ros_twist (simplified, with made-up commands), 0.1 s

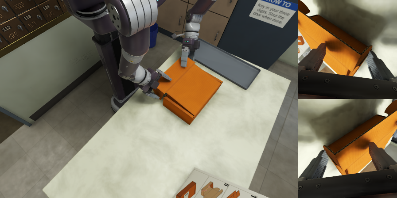R 337 -101 897, 36 54 -76, -2 82 57, 94. L 335 104 896, 39 -52 -76, -2 82 -58, 94. Base. Camera 591 -453 1519, -36 36 -86, 73 69 -1

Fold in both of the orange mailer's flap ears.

right_twist: {linear: {x: 0.008, y: 0.002, z: -0.033}, angular: {x: 0.00, y: 0.00, z: 0.00}}
right_gripper: {position: 0.094}
left_twist: {linear: {x: 0.011, y: 0.000, z: -0.038}, angular: {x: 0.00, y: 0.00, z: 0.00}}
left_gripper: {position: 0.094}
cmd_vel: {linear: {x: 0.000, y: 0.000}, angular: {z: 0.00}}
